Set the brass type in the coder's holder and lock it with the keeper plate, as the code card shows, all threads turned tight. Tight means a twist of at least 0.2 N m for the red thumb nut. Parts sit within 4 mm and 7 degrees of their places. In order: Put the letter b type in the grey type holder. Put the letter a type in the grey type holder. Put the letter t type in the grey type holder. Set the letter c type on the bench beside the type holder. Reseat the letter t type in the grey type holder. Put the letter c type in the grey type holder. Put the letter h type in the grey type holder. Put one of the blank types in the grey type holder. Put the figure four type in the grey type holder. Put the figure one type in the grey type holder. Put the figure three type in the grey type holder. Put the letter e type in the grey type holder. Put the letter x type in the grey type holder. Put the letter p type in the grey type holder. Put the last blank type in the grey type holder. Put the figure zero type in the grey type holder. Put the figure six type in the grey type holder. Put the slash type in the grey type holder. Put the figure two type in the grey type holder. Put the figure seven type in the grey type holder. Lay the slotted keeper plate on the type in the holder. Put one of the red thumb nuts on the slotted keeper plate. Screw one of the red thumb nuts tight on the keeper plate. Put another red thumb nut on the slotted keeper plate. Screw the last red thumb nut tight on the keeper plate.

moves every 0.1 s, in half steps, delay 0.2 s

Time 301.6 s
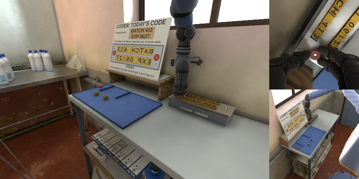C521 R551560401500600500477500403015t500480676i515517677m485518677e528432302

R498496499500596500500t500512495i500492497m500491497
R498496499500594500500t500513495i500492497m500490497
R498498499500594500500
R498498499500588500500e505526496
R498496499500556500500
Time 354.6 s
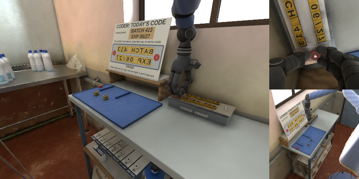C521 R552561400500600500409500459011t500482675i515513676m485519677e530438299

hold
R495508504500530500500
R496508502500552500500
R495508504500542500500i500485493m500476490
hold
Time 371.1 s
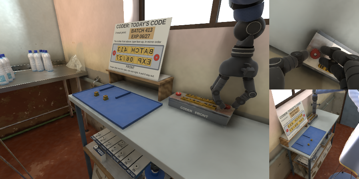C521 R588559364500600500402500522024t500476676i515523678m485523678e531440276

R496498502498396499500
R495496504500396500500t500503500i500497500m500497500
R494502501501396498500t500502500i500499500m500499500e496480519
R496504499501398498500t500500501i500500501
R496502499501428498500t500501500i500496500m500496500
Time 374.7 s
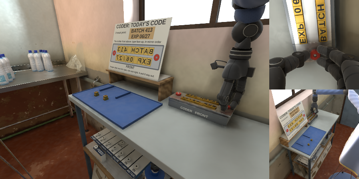C521 R587561364500600500582500557014t500480675i515516678m485517678e533455272

R497496498502558501500
R497496498502522501500
hold
hold
Rt500509497i500493497m500492497
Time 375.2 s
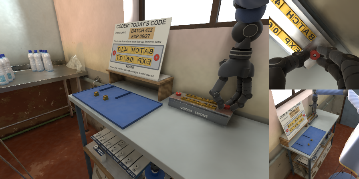C521 R587561365500600501600500498014t500479676i515515678m485516677e533459271

Rt500503499i500497499m500497499
R497496498500492500500t500499500i500501500m500501500
R497492498498458499500t500498500i500502500m500502500e500488510
R495486496498422499500t500498500i500503500m500503500e500482507
R496486499500404500500e497460510
R497490498500404500500e498460513
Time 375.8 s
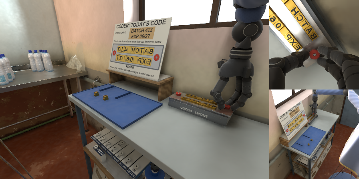C521 R587560364500600500598500518018t500477676i515518678m485518678e533457271

R498492499498406499500t500501500i500498499e498472513
R498496499498404499500e499484512
R500498500500402500500i500500499m500501500
R500496500500400500500i500503500m500502500e499486512
R498496499501400498500
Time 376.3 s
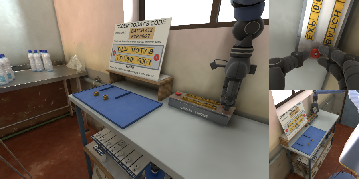C521 R587559364500600500548500588020t500477676i515519678m485520678e532449273

R498496499500400497500e498480513
R498496499498402499500t500499500m500501500
R499494502498402499500m500501500
R499496502500406500500e498484516
R499496502501410498500
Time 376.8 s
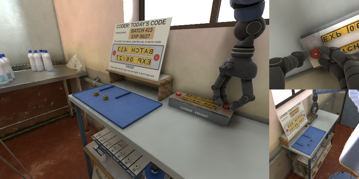C521 R588559364500600500469500595022t500478676i515522678m485521678e531443274

R499496502500412497500t500499500
R499496502498408499500i500501500
R498496503498404499500m500501500
R496498502500400500500
R496496502500398500500
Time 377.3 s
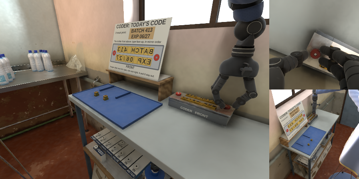C521 R588559364500600500405500530024t500476676i515522678m485522678e531438277

R498494503501398498500
R496496502501396498500e495474521
R494498501500396497500t500503500i500497500m500497500
R496500502500396497500t500501500i500499500m500499500
R494506501498398499500t500499500i500500501
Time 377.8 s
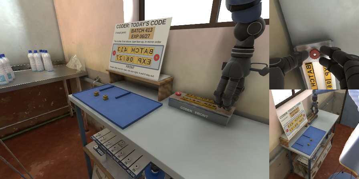C521 R588559364500600500420500440025t500476676i515523678m485523678e529431280

R497506500500426500500t500503500i500496500m500496500
R497502500500468500500
Ri500495500
Rt500498500i500496500m500496500
Ri500496500m500501500
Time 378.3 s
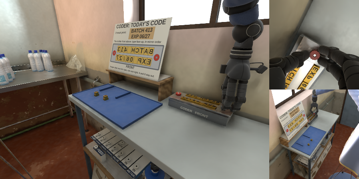C521 R588560365500600500469500405019t500478676i515519678m485519678e528426284

Rt500504499i500498499m500498499
R497498500t500510497i500495498m500494498
Rt500515495i500491496m500490496
R497498500500530500500t500514495i500490496m500489496
R498496499500572500500i500490496e507528493
R498496499502598501500
R498496499502604501500
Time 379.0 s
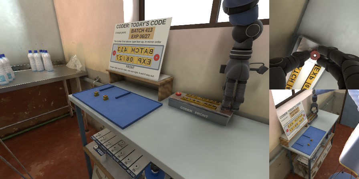C521 R588561365500600499455499411014t500480676i515516677m485517677e528427283

R500496497500604500500e509536491
R498496499500604500500
R497496498500604500500
R498498496500604500500e507532497
R498496499499602502500
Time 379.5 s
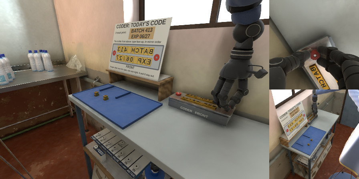C521 R588561364500600500401500485014t500480676i515516677m485517677e530435278

R497496498500600503500
R497498498502600501500
R497498498500600500500e504526495
R497498498500600500500
R496498499500600500500
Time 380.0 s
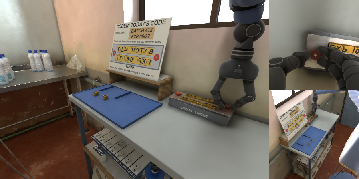C521 R588561364500600500429500570014t500481676i515517677m485518678e531443275

R496498499502600501500
R496498499502600501500e503522500
R496498499502600501500
R496498499502600501500
R497498500502600501500
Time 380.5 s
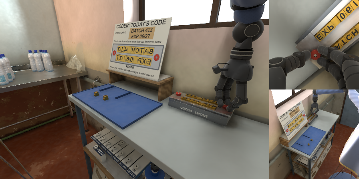C521 R587561364500600500504500600014t500481675i515517677m485518678e532448273

R497498500502600501500e504524505
R497498500502600501500
R497498500500600500500
R497498500500600500500e501518506
R497498500502592501500
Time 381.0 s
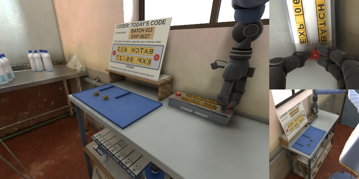C521 R587561364500600500587500550014t500481676i515517677m485517677e533453272

R497498500500558500500
R498498499500522500500
hold
hold
Rt500509497i500492498m500493498
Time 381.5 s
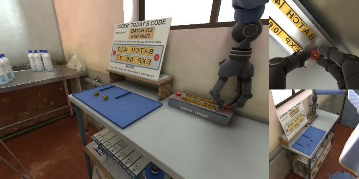C521 R587561364500600500600500498014t500480676i515517677m485517677e533456272

Rt500503499i500497499m500497499
R497496498500492500500t500499500i500501500m500501500
R497492498500458500500t500498500i500502500m500502500
R497486498500422497500t500498500i500503500m500503500
R497486498500404497500e497458508
R496490499498404499500e497452515
R497492500500406500500e498468513
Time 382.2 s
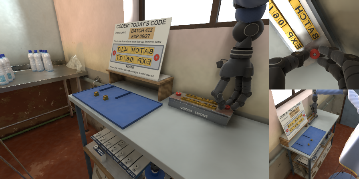C521 R587560364500600500596500526019t500478676i515520678m485519677e533455272

R498498499500404500500i500501500m500501500e499486509
R501496498500402500500t500499500m500502500
R500496500498402499500i500502500
R500496500500402497500e498480513
R497496500501400498500
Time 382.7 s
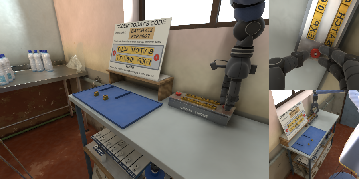C521 R587559364500600500540500592021t500477676i515521678m485521677e532446273

R497494500500400500500
R499496502498400499500e497480518
R499496502498406499500e498488516
R499496502500412500500
R499496502500412500500
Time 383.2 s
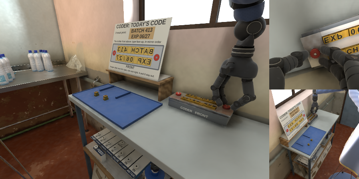C521 R588559364500600500452500588023t500476676i515522678m485522678e531440276

R499496502500406497500
R496496502500400497500
R496496502500398500500e495476521
R498494503500398500500
R498496503500396497500
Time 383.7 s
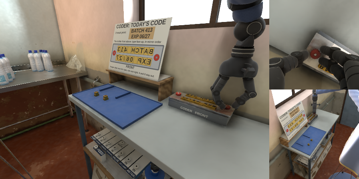C521 R588559364500600500404500530023t500476676i515523678m485522678e530435278

R496496502500396497500
R494498501500396500500t500503500i500497500m500497500e494474525
R496502502500394500500t500503499i500497499m500498499
R496508502501396498500t500503500i500496500m500497500
R496506499501432498500t500504500i500496500m500497500
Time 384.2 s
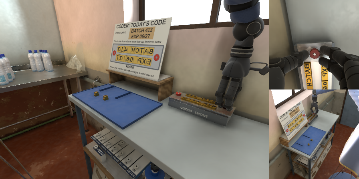C521 R588559365500600500421500439023t500476676i515522678m485522678e528427282

R497500498500474500500t500498501m500497501
Ri500496501m500497501
Ri500496500m500501500
Ri500495500
Rt500506498i500498499m500497499
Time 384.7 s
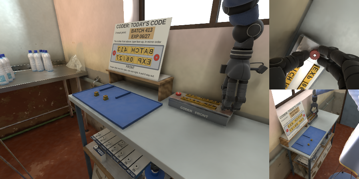C521 R588560365500600500469500405018t500478677i515518678m485518678e527423285

Rt500511496i500494497m500492497
R497500500500506500500t500516494i500490496m500487496
R497500500500540500500m500489496
R497498500500578500500e509530491
R498498499500600500500
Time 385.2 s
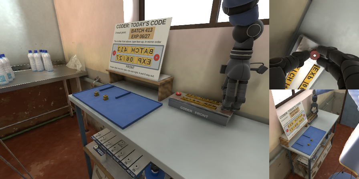C521 R588561365500600500465500406014t500480676i515515677m485517677e527424285

R498498499500606500500
R498498499502606501500e510538490
R498498499502606501500
R498498499500604500500
R498500499500604500500
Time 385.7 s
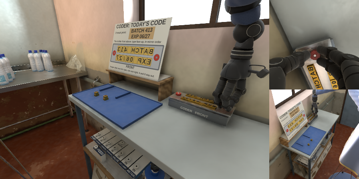C521 R588561364500600500405500470013t500480676i515515677m485517677e529431281

R497500498500606500500e507536493
R497500498502604501500
R497500498502602501500
R497500498502602501500e507534497
R497500498499602502500
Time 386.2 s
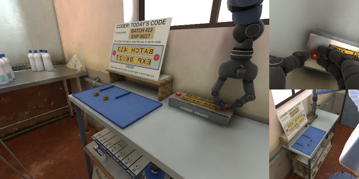C521 R588561364500600500420500560013t500480676i515515677m485517677e531439276

R497500498500600500500
R497500498502600501500e505532496
R497500498502602501500t500511496m500488496
R498500499502602501500e503524500
R498500499500600500500
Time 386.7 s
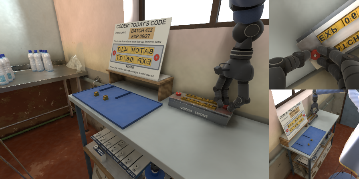C521 R587561364500600500490500599013t500481675i515515678m485517678e532446274

R497500498500600500500
R497500498502602501500
R497500498502602501500e503524500
R498500499500602500500
R497500500500602500500
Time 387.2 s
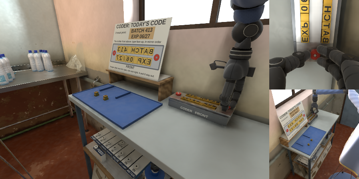C521 R587561364500600500579500561013t500480676i515516678m485517678e532451272

R497500498502586501500
R497500498502548501500e502514504
hold
hold
hold
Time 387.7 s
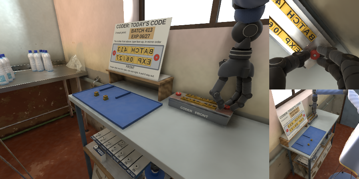C521 R587561365500600500600500499014t500480676i515515678m485517677e533455272

Rt500507498i500494498m500493498
Rt500501500i500499500m500499500
R497498498500484500500t500499500i500501500m500501500
R496492495498448499500t500497500i500503500m500503500
R496486495498416499500t500497500m500503500e498478506
R497486498500404500500e496458512
R498488499500404500500t500501500i500499499e495454514
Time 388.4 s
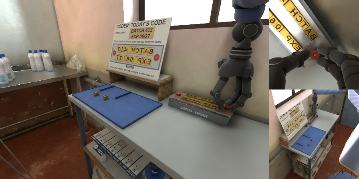C521 R587560364500600500599500515018t500478676i515518678m485518678e533454272

R498492499501406498500i500499499
R500496500500404497500t500501500i500503500m500502500
R500498497498402499500t500499500e499488514
R500496500500402500500
R499496502500400500500m500501500e497478515
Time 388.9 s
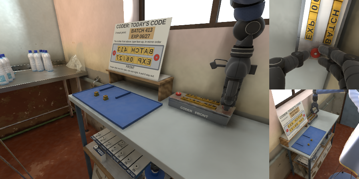C521 R587559364500600500552500586020t500478676i515519678m485521678e532445273

R497496500498404499500t500499500i500501500
R499494502500410497500
R499496502501414498500
R500496500500410500500
R499496502498404499500
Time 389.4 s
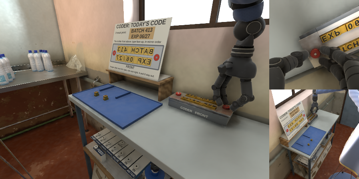C521 R587559364500600500466500594024t500476676i515522678m485522678e531439276

R499498502498400499500
R496496502500398497500
R498494503501398498500e496478519
R497496500500398500500
R498496503498396499500
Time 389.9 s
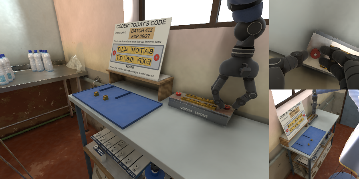C521 R588559364500600500406500533024t500476676i515523678m485522678e530434278

R496498502500396497500e494476525
R496496502501396498500
R496498502500396500500i500499500
R494506501500394500500t500505499i500496499m500496499e492478531
R496510502501404498500t500504500i500495500m500495500
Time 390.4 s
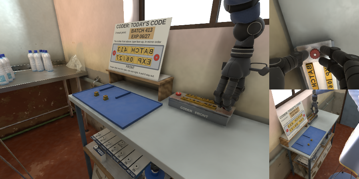C521 R588559365500600500413500450024t500476676i515523678m485522678e528426283

R497504500501444498500i500495500
R496500499t500498501m500497501
Ri500496500m500502500
Ri500495500m500502500
Ri500499500
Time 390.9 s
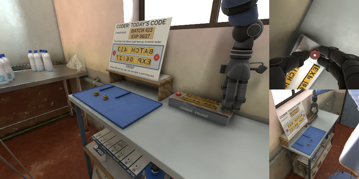C521 R588560365500600500469500405018t500478677i515518678m485518678e526420287

R497502500500500500500t500506498i500497499m500495499
Rt500512496i500493497m500490497
Rt500516494i500489496m500487496
Rt500514495m500490497
R498500499500516500500i500489496
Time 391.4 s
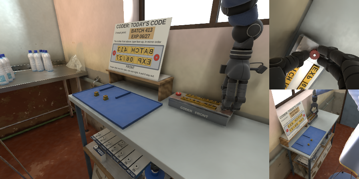C521 R588561365500600500470500405016t500479676i515517678m485517678e526420287

R498500499500556500500
R498500499502592501500
R500500497502606501500e515544483
R500500497500608500500
R498500499500608500500
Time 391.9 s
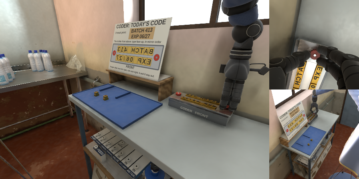C521 R588561365500600500439500421014t500480676i515516677m485516678e527424284

R497500498500608500500e511542488
R498500496500608503500
R498502496500606503500
R498502496500606500500e509540491
R498502496500606500500
